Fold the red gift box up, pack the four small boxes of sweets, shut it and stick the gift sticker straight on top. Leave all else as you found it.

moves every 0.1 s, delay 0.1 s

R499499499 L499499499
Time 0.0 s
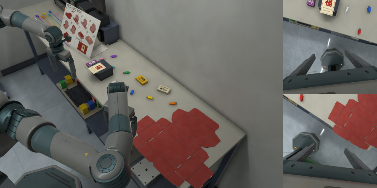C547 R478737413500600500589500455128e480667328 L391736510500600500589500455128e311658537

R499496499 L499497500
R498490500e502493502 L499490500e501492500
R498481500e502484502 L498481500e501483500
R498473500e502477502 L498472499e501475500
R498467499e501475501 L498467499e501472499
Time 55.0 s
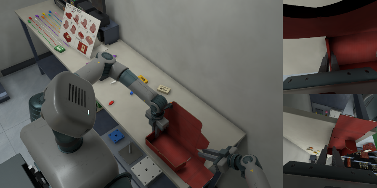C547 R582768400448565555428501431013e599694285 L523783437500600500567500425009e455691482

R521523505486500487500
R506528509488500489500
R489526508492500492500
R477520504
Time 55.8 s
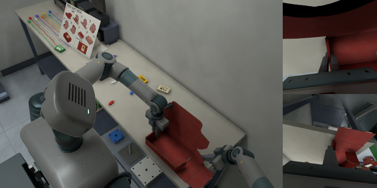C547 R580780400460581542428500431000e601691293 L523783437500600500566500425009e455691482

R462500499509500509500
R463500507511499511500
R468499516512500512500
R474498523513500512500
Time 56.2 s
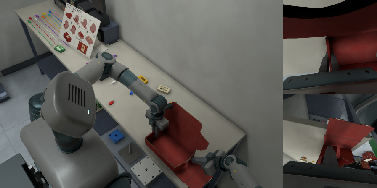C547 R566780399451571550428500430000e598698287 L523783437500600500566500425009e455691482

R482499528512500512500
R489499530511500510500
R496499528508500507500
R500499524505500505500
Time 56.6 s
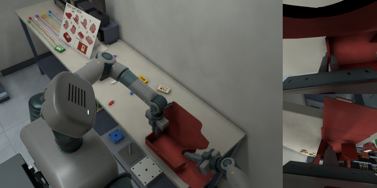C547 R561780407443558558428500430000e595708289 L523783437500600500567500425009e455691482

R501499515503500502500
R501498506
R497493490500502500500
R495488478500504500500
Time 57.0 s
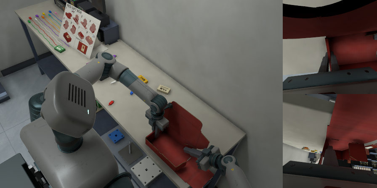C547 R561780413441553561428500430000e593712292 L523783437500600500567500426009e455691482

R492481476499511500500
R490476481498517500500
R489472488498521500500e513457478
R488474493499519501500
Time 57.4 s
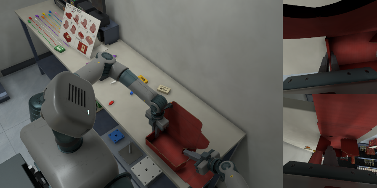C547 R559775407448554566421500439000e595706283 L523783437500600500567500426009e455691482

R486480497500513501500
R485488501500507501500
R485493503499504500500
R482494502500501501500e507477523
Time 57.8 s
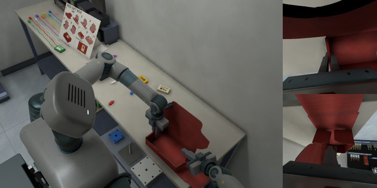C547 R555768405461554574411499454000e600691282 L523783437500600500567500425009e455691482

R480493501500500501500e499506500
R483496500499501501500e490538479
R487495501499503500500e488542478
R488495502500504499500e489535485
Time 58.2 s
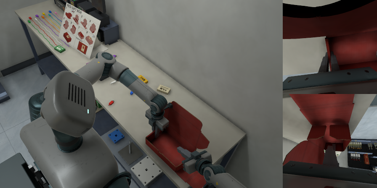C547 R550766406461554574411497455000e601689285 L523783437500600500567500425009e455691482

R487495503500503499500e491526492
R481495504500503500500e491526497
R462493509
R442491516
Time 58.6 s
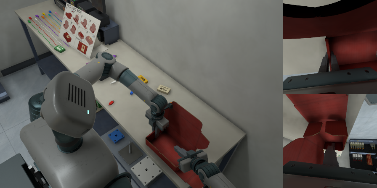C547 R546765407464555575409498458000e597700280 L523783437500600500567500425009e455691482

R433493527
R437496535
R450500536
R464501531
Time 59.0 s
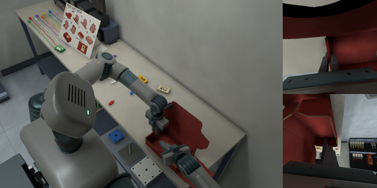C547 R526763414464555576409497459000e590719289 L523783437500600500567500425009e455692482

R479501519
hold
hold
hold
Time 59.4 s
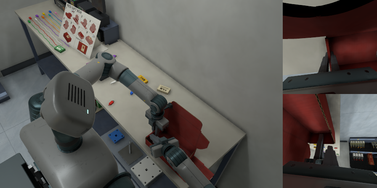C547 R516763423465555576409497459000e584728299 L523783437500600500567500425009e455691482

hold
hold
R499500499
R499500498
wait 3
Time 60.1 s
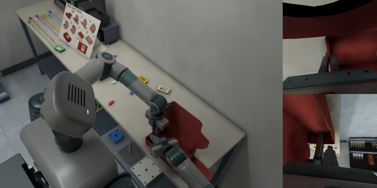C547 R516763422465555576409497459000e584728299 L523783437500600500567500425009e455691482

R496500509500501499500
R493502517500503499500
R492507522500503500500e489513522
R494511521500503500500e490511518
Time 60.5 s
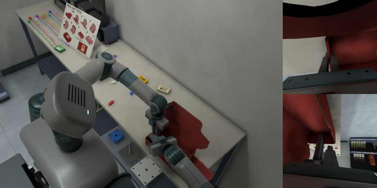C547 R515764427466555577408498461000e582731303 L523783437500600500567500425009e455691482

R498514514 L499503499
R500516507 L499505499
R501515502
R501517500
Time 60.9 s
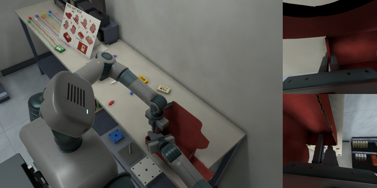C547 R514767430467554577407498462000e580733306 L523783437500600500567500425009e455691482

R501520500
R501523500
hold
hold
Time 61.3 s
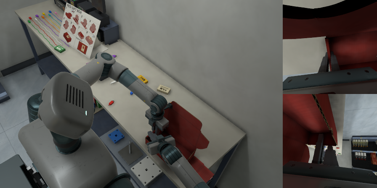C547 R514768430466551579408498462000e579734304 L523784437500600500567500425009e455692481

hold
hold
hold
hold
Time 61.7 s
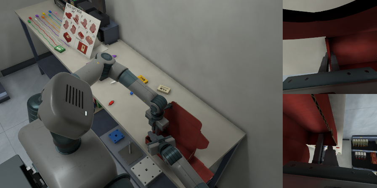C547 R514768430466551579408498462000e579734304 L523784437500600500567500425009e455692481

hold
R500522501
hold
hold
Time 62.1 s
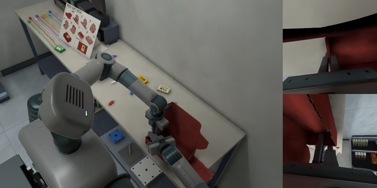C547 R514768430466551579408498462000e579734304 L523784437500600500567499425009e454692482

hold
R499509500
R500497496e506493506
R509487483e514484491
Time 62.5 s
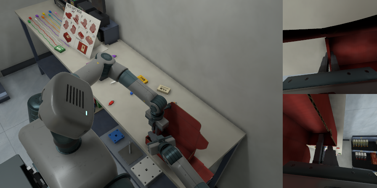C547 R514768430467552579407498462000e579734304 L523784437500600500567500425009e455692481

R520479466e522472471
R533478453499497497500e529458455
R539485448499493493500
R541491454499485486500e531441463
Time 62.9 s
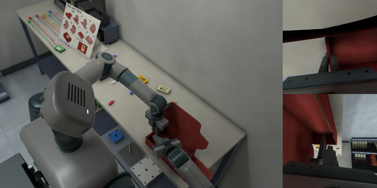C547 R524762417467556576408500460000e588722292 L523784437500600500567500425009e455692482

R538494462498477478500e532433480
R536496469497470473500e531427497
R535496472496467470500e527428506
R534497473496466469500e521435508
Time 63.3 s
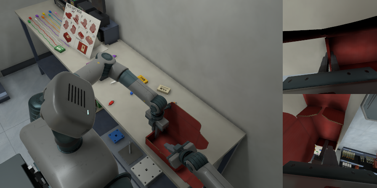C547 R537761405464568564428523434000e598699287 L523784437500600500567500425009e455692482

R534497472497466468500e514445508
R535499472498466469500e510454503
R536501471499467471500
R537507470502467476500
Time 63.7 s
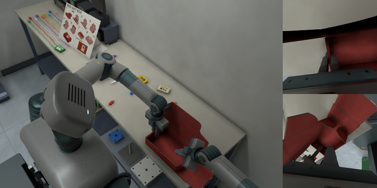C547 R550760395469582549472541413000e602683287 L523784437500600500567500425009e455692482

R539512469505466480500
R541516469507466484500
R541518469507466485500
R541518470508466486500
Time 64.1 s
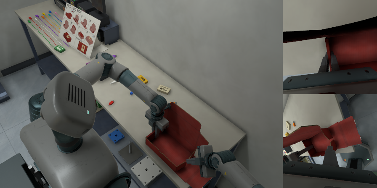C547 R564765385469585542517549414000e601679278 L523784437500600500567500425009e455692482

R541520469508467486500
R541525468507471488500e495506481
R539531467506476490500e495509485
R534539468503485493500
